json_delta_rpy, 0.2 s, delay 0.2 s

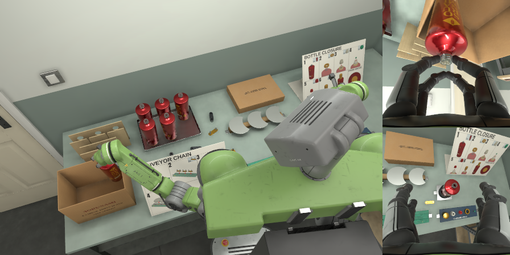R 553 -373 360, 64 -14 -75, 13 -95 29, 126, tips 18 -74 147, 18 74 147, -18 74 147, -18 -74 147. L 402 678 294, 43 48 -76, -75 67 0, 18, tips 19 16 146, 18 -18 146, -18 -5 145, -18 5 145. Base. Camera -209 272 1297, 58 -1 -82, -9 -99 -6

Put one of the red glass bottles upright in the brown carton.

{"left": {"position": {"x": 0.4, "y": 0.4, "z": -25.3}, "grip": 0.02}}
